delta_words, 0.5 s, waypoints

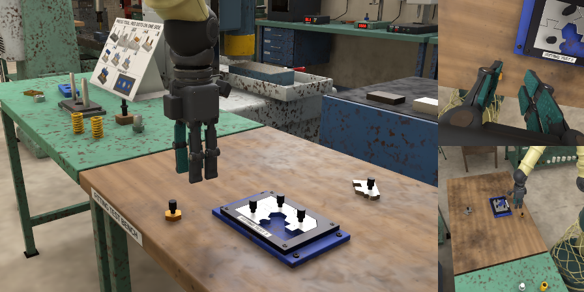R -42 300 714, 1 100 -1, 51 -1 -86, 39. Camera 406, 0 35 94, 100 1 0

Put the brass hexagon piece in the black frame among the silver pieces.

R left 46 down 22 away 4 ccw 13 tipleft 1
